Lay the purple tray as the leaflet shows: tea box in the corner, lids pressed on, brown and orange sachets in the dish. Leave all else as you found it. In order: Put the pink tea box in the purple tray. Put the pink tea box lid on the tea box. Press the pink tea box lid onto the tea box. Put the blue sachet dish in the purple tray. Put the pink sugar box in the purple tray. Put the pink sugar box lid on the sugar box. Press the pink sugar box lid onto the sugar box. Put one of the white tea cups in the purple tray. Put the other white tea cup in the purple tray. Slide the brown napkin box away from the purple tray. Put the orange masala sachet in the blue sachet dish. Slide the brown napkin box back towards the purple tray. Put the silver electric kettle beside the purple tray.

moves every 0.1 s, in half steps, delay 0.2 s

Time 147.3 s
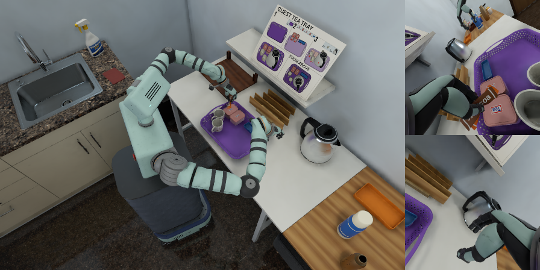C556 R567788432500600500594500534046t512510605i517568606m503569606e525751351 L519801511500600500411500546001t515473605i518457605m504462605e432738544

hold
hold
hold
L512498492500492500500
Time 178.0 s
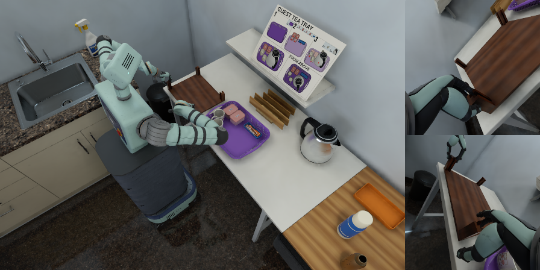C556 R454819502500600500532500595072t513510605i520607594m502583604e498771427 L414818572500600500417500445008t511471603i518446605m503453603e333735577

Rm497501501
Rm500498501
Rm503497500
hold
R499498496m503499500
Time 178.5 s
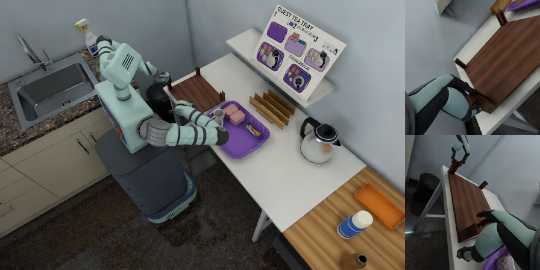C556 R453819502500600501527499596074t513510605i520607594m499587605e499769425 L414819572500600500417500445008t511471603i518446605m503453603e333735577

Rm504499500
Rm504498500
hold
Rm501497501 Lt503485494i499514495m501504498
Rm499497501 Lt501496499i500503499m500501499
Rm497498501 Lt500501500i500499500m500499500
Rm496499500 Lt500501500i499498500m500498500
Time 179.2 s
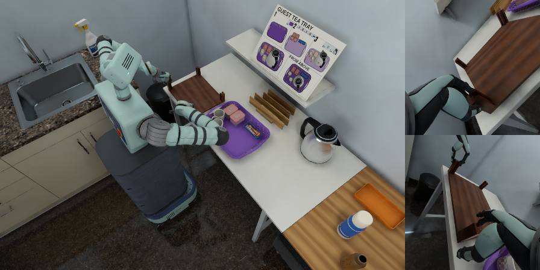C556 R454819502500600501527499596073t513510605i520607594m505585605e499769425 L414819572500600500417500445008t511471603i518447605m503453603e333735577

Rm496500500 Lt500502500i499497500m500498500
Rm499501499 Lt500502500i499497500m500497500
Rm502502500 Lt500507500i499493500m500491501
Lt501513501i499486500m500484502
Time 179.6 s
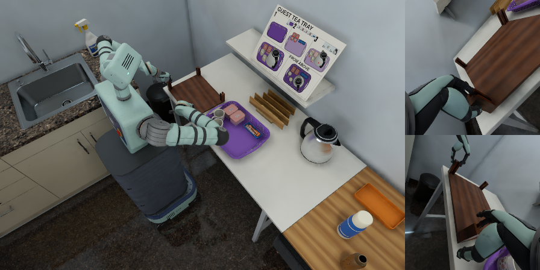C556 R453819502500600501527499596073t513510605i520607594m500584606e499769425 L414819572500600500417500445012t511473603i519445605m503451603e334735577

Rm502501500 Lt501517501i499479499m500477502
Lt501515501i498476499m501479501
L502496499i498478498m502479499
Rm501499500 Lt501505500i499483497m503485498
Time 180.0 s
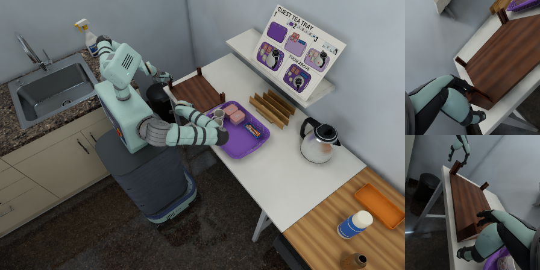C556 R453819502500600501527499596074t513510605i520607594m503586605e499769425 L414819572500600500417500445041t512487604i518434605m502433605e333735577

Li500501500m502496500
Li501510502m500507501
Li501511502m499510502
Li501507501m499507501
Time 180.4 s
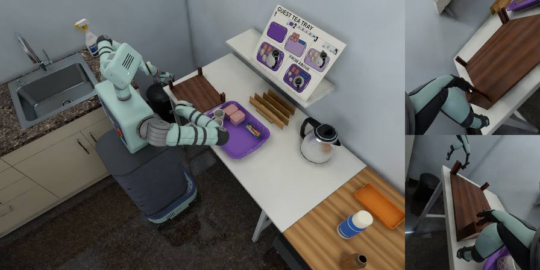C556 R454819502500600501527499596074t513510605i520607594m504585605e499769425 L414819572500600500417500445063t513494605i517418604m504418604e334735577

hold
Rm499500500 Lm500502500
Li500501500
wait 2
R507490502m501500500 L504492501
R514478504 L509484503
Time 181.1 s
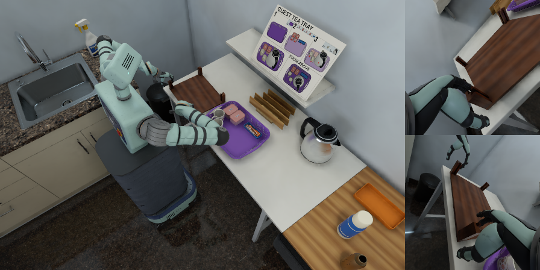C556 R453819502500600501527499596074t513510605i520607594m503585605e499769425 L414819572500600500417500445054t513494605i518427605m503427605e334735577

R511458503 L509468503
R510442497e517454507 L509456503
R527444486498506501500e519450488 L520452511
R551458474498514501500e519458461 L530456518
